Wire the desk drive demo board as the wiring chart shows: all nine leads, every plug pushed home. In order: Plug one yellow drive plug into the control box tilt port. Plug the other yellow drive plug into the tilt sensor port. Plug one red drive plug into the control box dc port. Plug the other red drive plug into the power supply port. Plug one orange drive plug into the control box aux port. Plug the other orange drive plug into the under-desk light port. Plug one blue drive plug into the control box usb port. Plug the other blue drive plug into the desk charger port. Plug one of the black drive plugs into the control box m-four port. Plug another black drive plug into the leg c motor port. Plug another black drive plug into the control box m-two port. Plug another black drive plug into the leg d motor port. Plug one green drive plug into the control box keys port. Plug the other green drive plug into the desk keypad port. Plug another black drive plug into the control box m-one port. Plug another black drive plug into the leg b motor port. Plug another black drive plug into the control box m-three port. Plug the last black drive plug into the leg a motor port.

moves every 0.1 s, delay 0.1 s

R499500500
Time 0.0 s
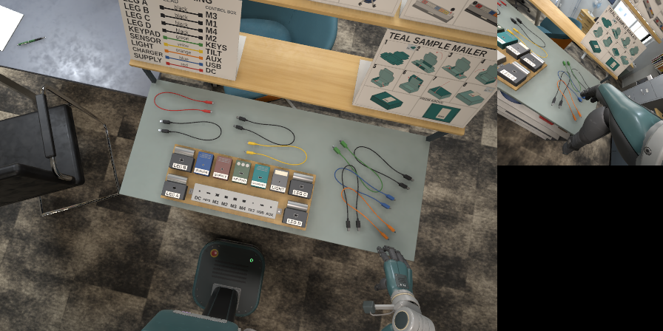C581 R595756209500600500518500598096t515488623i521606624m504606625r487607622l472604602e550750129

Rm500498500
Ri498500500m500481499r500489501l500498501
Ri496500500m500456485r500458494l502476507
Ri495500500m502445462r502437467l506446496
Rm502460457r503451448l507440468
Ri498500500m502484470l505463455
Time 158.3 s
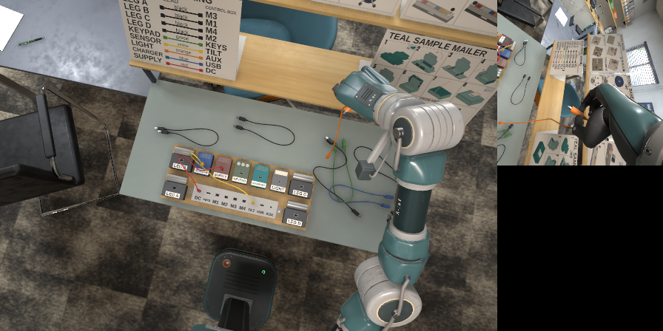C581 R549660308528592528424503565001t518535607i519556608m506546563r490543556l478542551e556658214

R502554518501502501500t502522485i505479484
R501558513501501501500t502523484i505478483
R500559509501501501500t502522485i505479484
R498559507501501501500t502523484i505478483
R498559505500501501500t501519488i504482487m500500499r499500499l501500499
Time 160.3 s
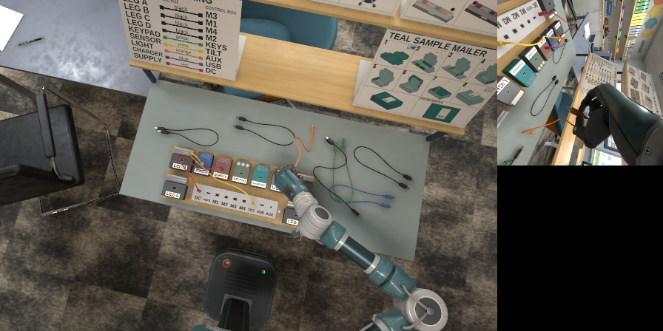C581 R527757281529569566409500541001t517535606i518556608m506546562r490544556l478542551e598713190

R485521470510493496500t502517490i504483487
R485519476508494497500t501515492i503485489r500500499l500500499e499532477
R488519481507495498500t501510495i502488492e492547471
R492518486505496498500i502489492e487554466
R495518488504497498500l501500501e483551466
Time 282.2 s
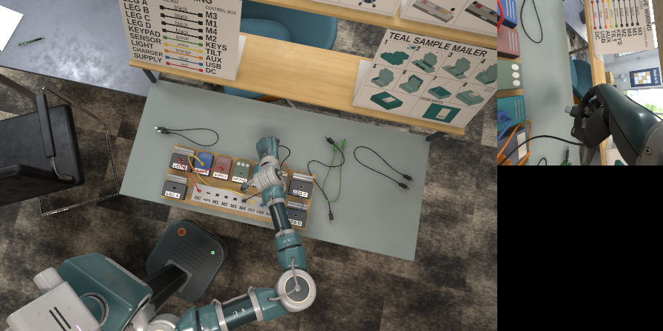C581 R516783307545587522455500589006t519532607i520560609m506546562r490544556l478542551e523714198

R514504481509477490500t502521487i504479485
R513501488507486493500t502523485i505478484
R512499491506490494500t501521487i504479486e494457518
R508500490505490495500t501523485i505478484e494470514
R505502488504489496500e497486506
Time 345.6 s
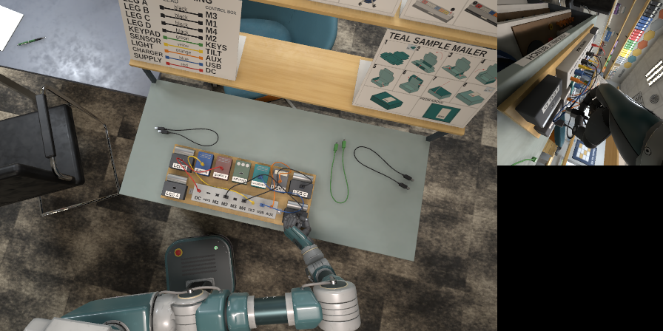C581 R539798250523543587403501525002t518534607i519557608m507545562r490543556l478542550e543694197

Rt502514491i503487492m500501499r500501499
R500499500t501511493i501490493
hold
R499499500i502490494m500500501
hold
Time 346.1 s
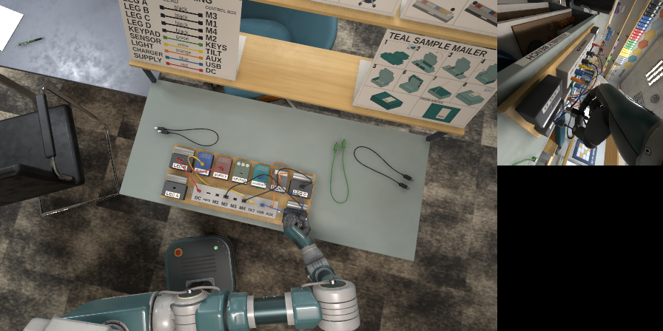C581 R539798250523543587403501525002t518534606i518557608m507546562r490544555l478542550e543694197

hold
hold
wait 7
R499502500500506500500
R499505500499512501500
R498506500499515501500
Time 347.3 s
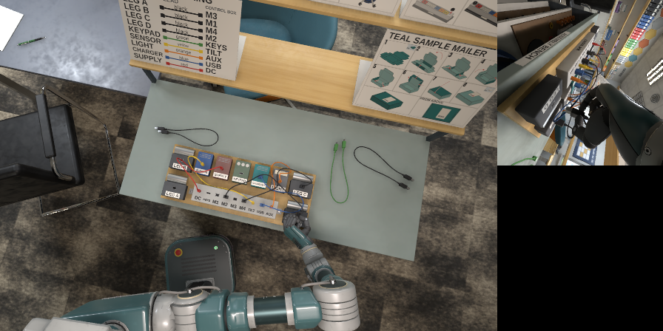C581 R539798250524543587403501526002t518534606i518558608m507546563r490544555l478542550e543694197

R498506500499516500500
R498506500498516499500
R499506500498515500500
R499506500499515500500
R499506500499514500500
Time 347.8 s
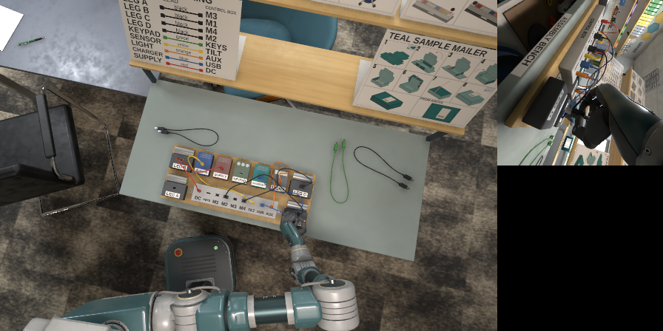C581 R539801250546545576414502551002t518534606i518558608m507546563r490544555l478542550e543696197

R498507500499509500500t501512494i502488494r500499500
R498506500
R499506500500501500500
R499506499
R499504499
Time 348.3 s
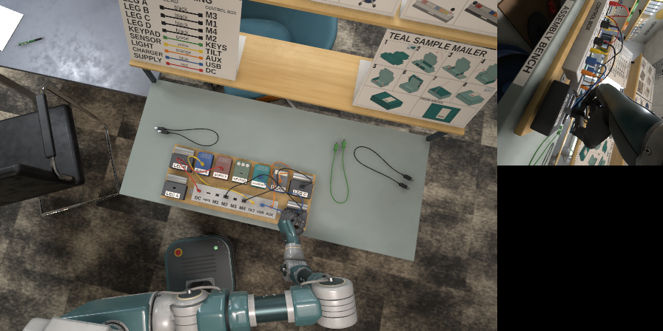C581 R540805250558546567424502564002t517534606i518557608m507546563r490543555l478542550e543700197

Rt503515492i503486491
Rt503517490i503483489
R500502500t504520489i504481488
Rt504521487i504479485
Rt505523485i504477483
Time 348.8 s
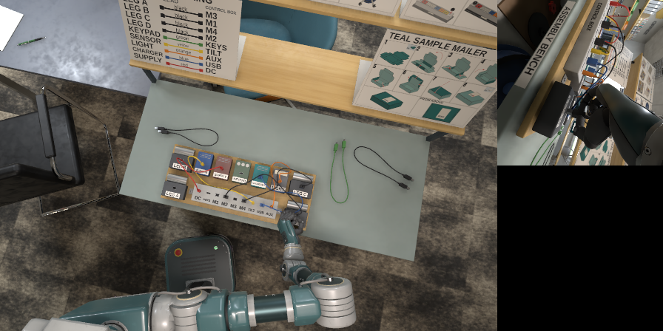C581 R539806250558546567424502565002t516535606i519557609m507546563r490543555l478542550e543701198

Rt505524484i505476481
Ri505476482
hold
R501500500
R501496500
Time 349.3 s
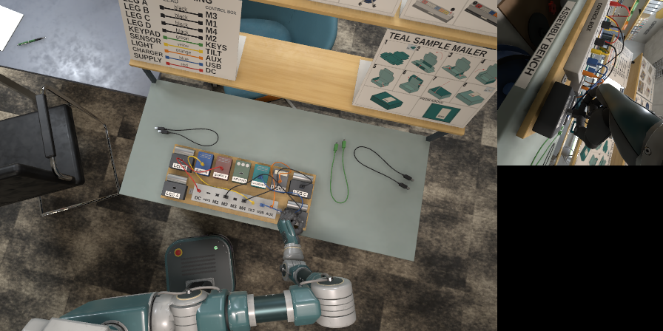C581 R539806250558546567424502565001t515535606i519558609m507546563r490543555l478542550e543701198

R500491500
R499486499t505520488i504479485m500500499r500501499
R498484499t504516491i503483488m500500498l500501499
R499483499t504513493i502486491m500500499
R499486500l501500500
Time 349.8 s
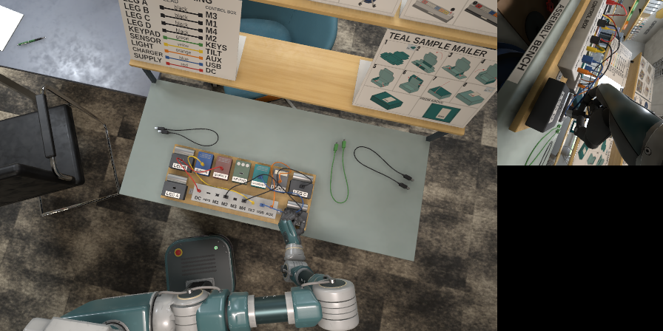C581 R540802250558546567424502565001t515535606i519557609m507546562r490543555l478542550e543696197

Rt503513494m500500501l501499501
R499498500
hold
hold
hold
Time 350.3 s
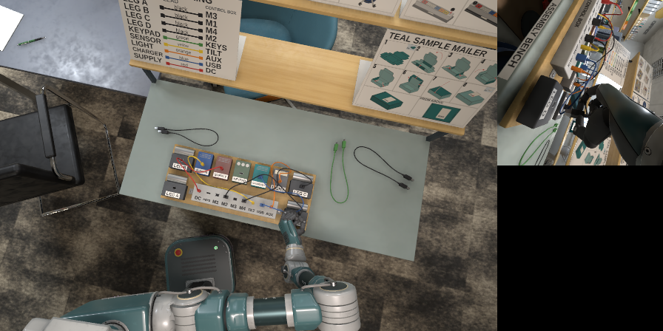C581 R540798250558546567424502565001t517535606i522557609m507546562r490544555l478542550e543692196

hold
hold
Rr500500501
hold
hold
R498505498502499504500
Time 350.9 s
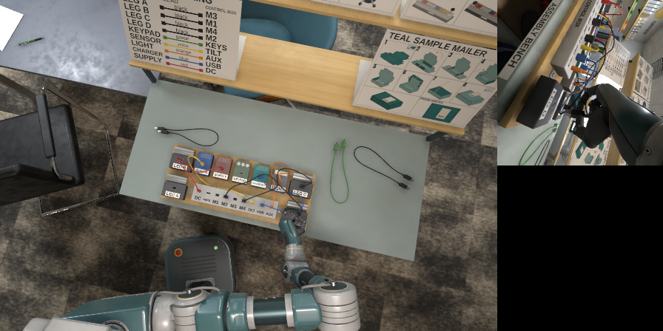C581 R540798250558546567424502565001t516536606i522557609m507546562r490544556l478542550e543692196

R498510497505498509500
R498513496506498512500
R499512496506498511500
R498510497504499507500
R498508498
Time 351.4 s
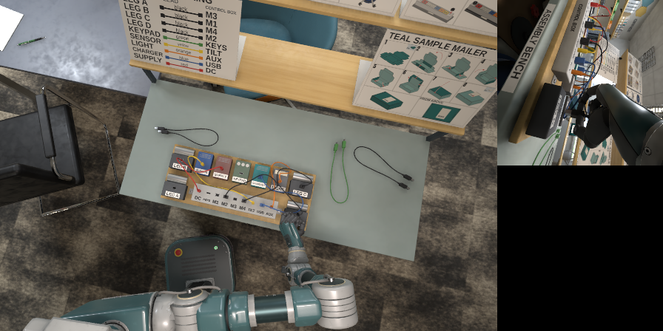C581 R539803249549549572423486562001t516536606i522557609m507546562r490544556l478542550e543700197

R499507499
R499506500
R499504500
Rt504515492i500484490
Rt504517490i500482488
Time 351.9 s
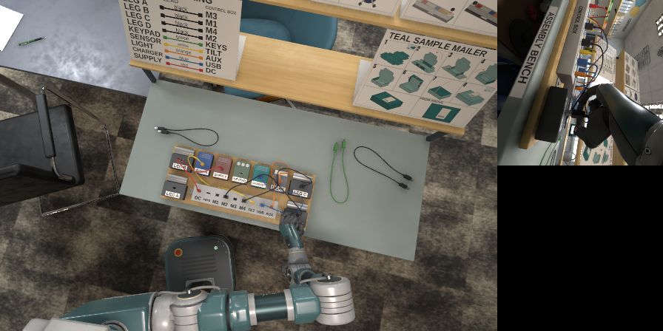C581 R539806249548549573423483562001t515536606i522557609m507546562r490544556l478542550e543703198

Rt505519488i502480485
Rt506522486i505478483
Rt506524484i505476481
Rt507525483i506475480
hold
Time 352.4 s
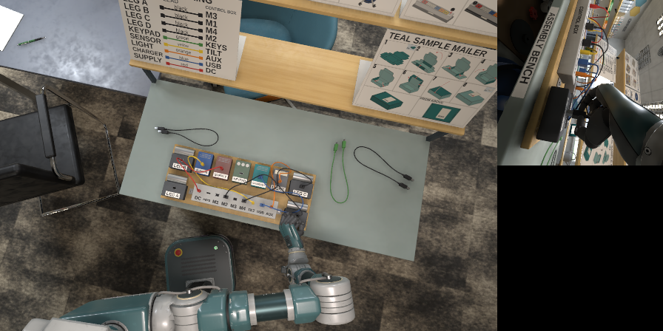C581 R539806249548549573423483562001t514536606i518558610m507546562r490544556l478542550e543704198

hold
R500496500
R500492500
R499487501t506524484i505476481
R498485500t506520488i505479485r500500499
R499483499t505516491i503483488m500500499r500501498l500501499
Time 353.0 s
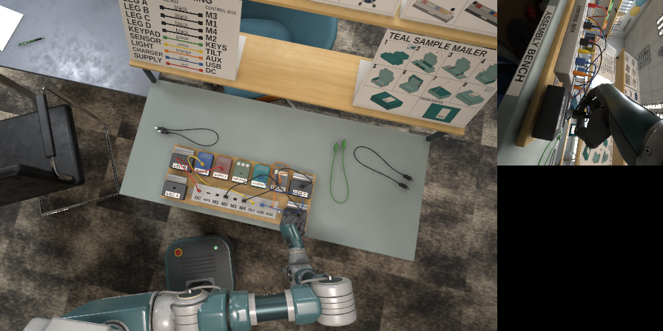C581 R539803249548549573423483562001t514536606i518558610m507546562r490544556l478542550e543701198

R499484499t505513493i503485490r500500499
R499490500t504513493
Rm500500501l500499501
hold
hold
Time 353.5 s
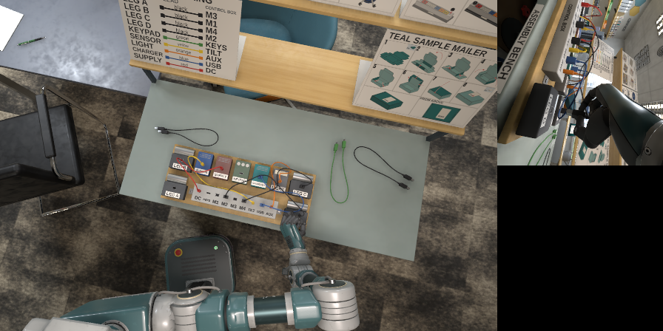C581 R539798249548549573423483562001t515535607i518557610m507546561r490544555l478543550e543695197

R499506500499500499500
R499512500497501497500
R499514500496501497500
R499514500497501497500
R499511500
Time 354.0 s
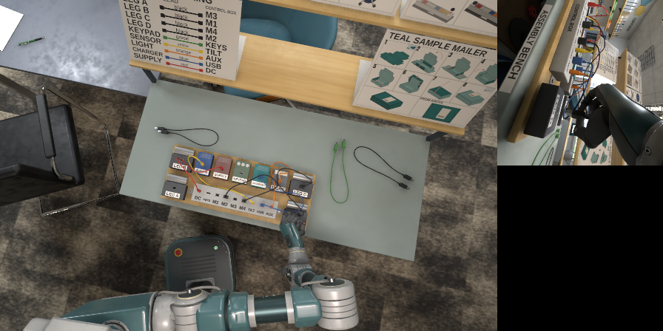C581 R539802249550550571423488563002t515535607i518557610m507546562r490544555l478542550e543698197

R499508500
R499507499
R499506499
R499504499
R499504499499500500500t504516491i504483489m500499500r500500501
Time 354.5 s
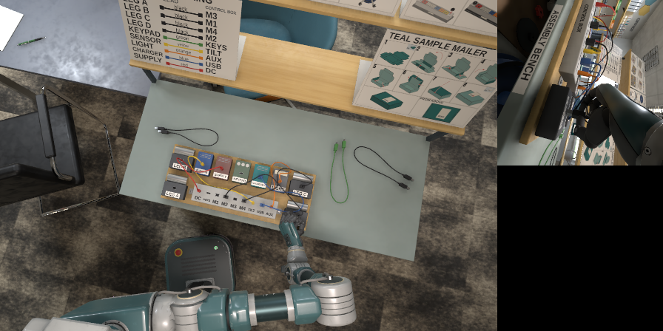C581 R540806249551550570423489563002t515535607i518557610m507546562r490544555l478542550e543702198

R499503499t505518489i504481487
Rt506520488i505479485
Rt506523486i506477483
Rt506525484i506476481
Rt506526482i506475479
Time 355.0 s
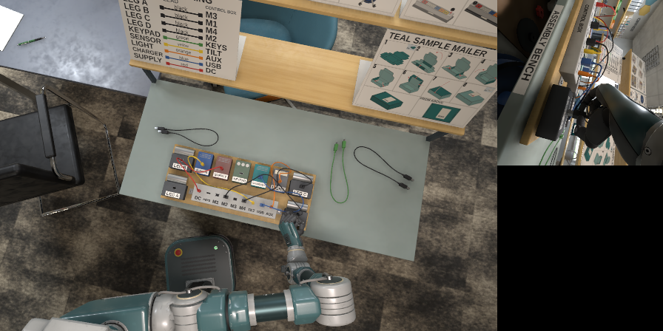C581 R539806249551550570423490563001t515535606i518558610m507545562r490543556l478542550e543702198

hold
hold
hold
hold
R499498498
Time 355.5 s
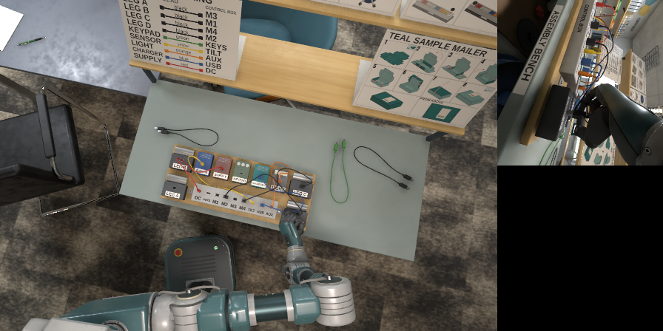C581 R539806249551550570423490563001t514536606i518558610m507545562r490543556l478542550e543702198

R499493499
R499487500
R499483500t506522486i505477483r499500499
R499482499t505518490i504481487m500501499l500501499
R499483499t504514493i503485490
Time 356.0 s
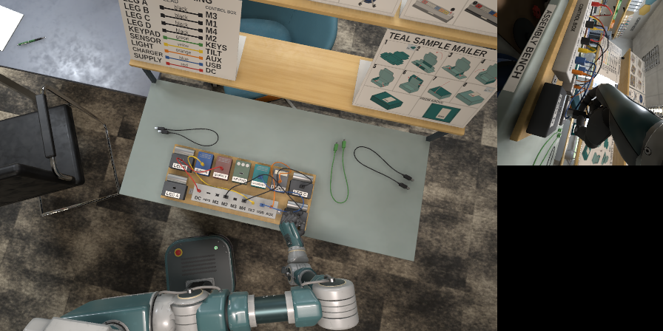C581 R540801249551550570423490563001t515536607i518558610m507545562r490543555l478542550e543697197

R499490500t504513493l501500500
R499496500i503486491
hold
hold
Rm500499501r500500501
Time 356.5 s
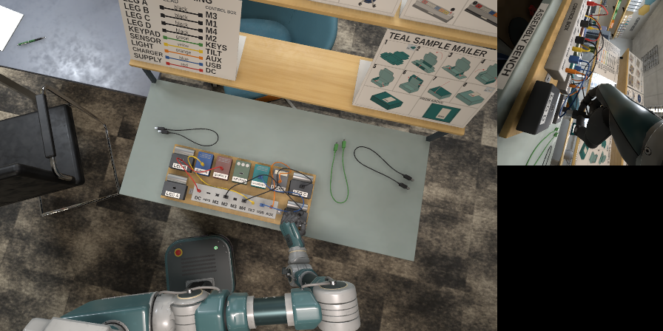C581 R539798249551550570423490563001t515535607i519557610m507546561r489543555l478542550e543693197

R499501499
R499506499500500501500
R498512499501500503500
R498515499501500504500
R498515499501500503500
R499511500
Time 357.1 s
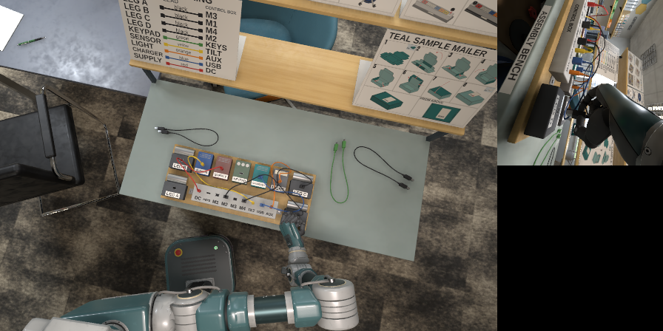C581 R539802249549552570424487563001t515535607i519557610m507545562r490543556l478542550e543697197

R499508500
R499506500
R498506499
R499504499
Rt504516492i503483489l500500501
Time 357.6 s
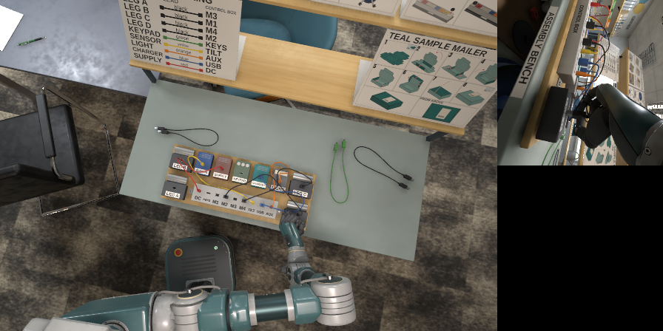C581 R539806249548551571424485563001t515535606i519558610m507545562r490543556l478542550e543702198

Rt505518490i504481487
Rt505520488i504479485
Rt506522486i505477483
Rt507524484i506475481
R499503499499500500500t507525482i506475479
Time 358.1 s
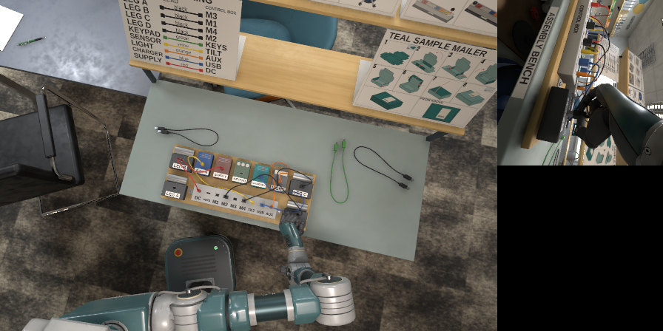C581 R539806249548551571424485563001t514536606i518558610m507545562r490543556l478542551e543703198

Rt507525483
hold
R499496499
R497477500498500499500
R491458501496499497500i506475480
R475451502489496493500t506521487i505478484r500500499l501500499e491439488
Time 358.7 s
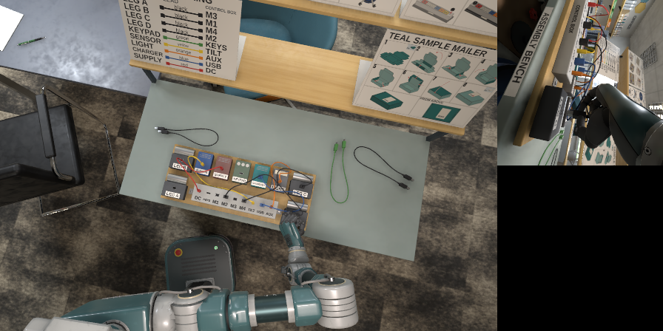C581 R539801249549553569424487563001t514536606i518558610m507545562r490543556l478542551e543698197

R458457504482493490500t505517490i504482487m500501498r500501498
R446469505477488488500t505514493i503485490m500501499
R441482504475483489500t505516491i504483488r500500499
R443491504476478492500t504519489i504481486m500500501r500499500
R448494504477474496500t505521486i505479484l500500501e487478520
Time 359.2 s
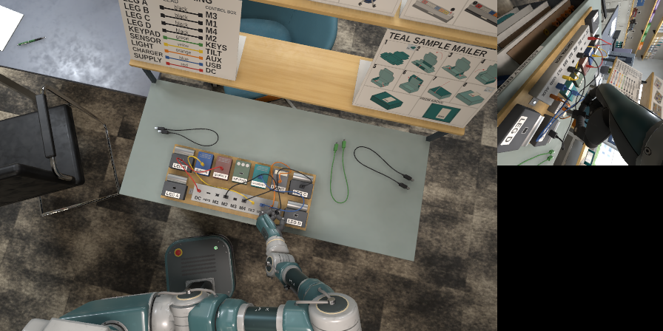C581 R518785250548565559415519549001t515535607i518557610m507546561r490544555l478542550e537671194

R452496503479472499500t505523484i505477482r500500501e490485520
R454498503481470502500t506525483i506475480
R458498503485469504500t506526482i506475479
R463498503487469506500
R464499503490468508500
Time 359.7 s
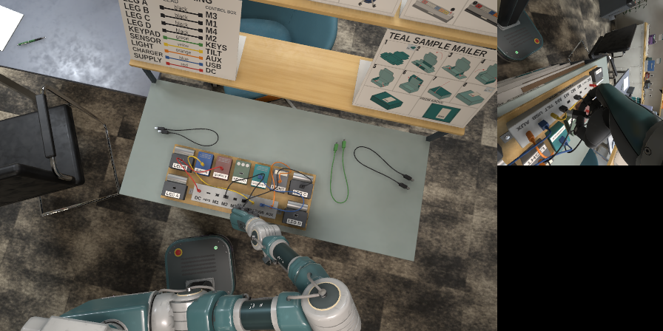C581 R490784252518585550405528486001t515535607i518557610m507546562r490543556l478542551e534666201

R464499504491468511500
R464500504493468513500
R465500504494468514500
R466501503496468514500
R466501502497469515500
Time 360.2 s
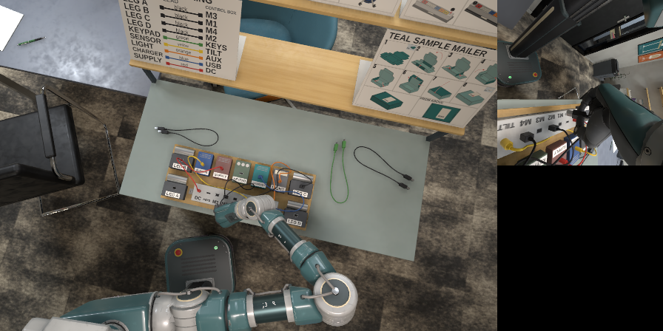C581 R471784253473590535426504433001t515535607i518557610m507546562r490544556l478542551e543694200

R466502502497470517500
R465503503498471518500
R464504503499471518500
R461505503500471519500
R458507503500472520500
